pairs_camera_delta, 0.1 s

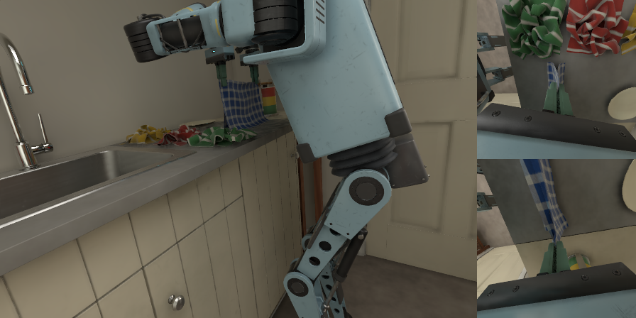R 77 -354 1130, 12 96 26, -85 -3 53, 3. L -57 -277 908, 11 96 26, -67 -13 74, 3. Base. Camera 1064, -12 -96 -26

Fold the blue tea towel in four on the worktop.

R: position x=+4 y=-15 z=-8 rotation rx=-0.1 ry=+0.0 rz=-0.2 grip=-3 | L: position x=+3 y=-15 z=-8 rotation rx=+0.1 ry=+1.8 rz=+0.4 grip=-3 | base forward=+0 left=+0 turn_left=+0.0
